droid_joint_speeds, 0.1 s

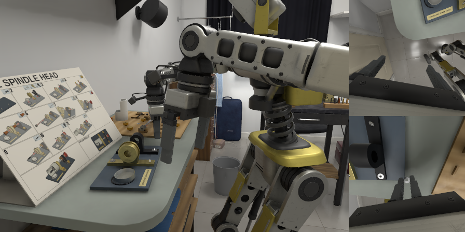R joints 74 36 -82 111 -103 93 71, 390 -111 915, 0 -1 -100, 6 -100 1, 17. L joints 83 81 -70 128 -89 95 3, 353 320 1031, 15 0 -99, -68 -73 -10, 110. Torso joints 428. Base. Camera 427 793 1229, -11 -96 -26, -99 12 -2

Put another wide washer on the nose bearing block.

[0.10, -0.85, -0.05, -0.66, 0.00, 0.06, -0.26, 0.88, 0.00, 0.00, 0.00, 0.00, 0.00, 0.00, 0.00, 0.00, 0.000, 0.000, 0.000, 0.00]
